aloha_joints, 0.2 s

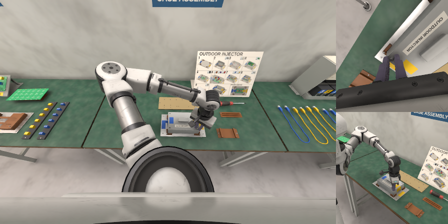R joints -36 100 100 136 -90 -75 119, 529 -168 73, -1 0 -100, 60 80 -1, 14. Torso joints 649. Base. Head 0 55. Camera 242 0 630, 57 0 -82, 0 -100 0
[-0.635, 1.745, 1.752, 2.367, -1.570, -1.316, 2.068, 0.12, 0.649, 0.000, 0.000, 0.000, 0.001, 0.960]

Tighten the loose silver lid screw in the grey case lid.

[-0.635, 1.745, 1.757, 2.370, -1.564, -1.310, 1.551, 0.12, 0.651, 0.000, 0.000, 0.000, -0.001, 0.959]
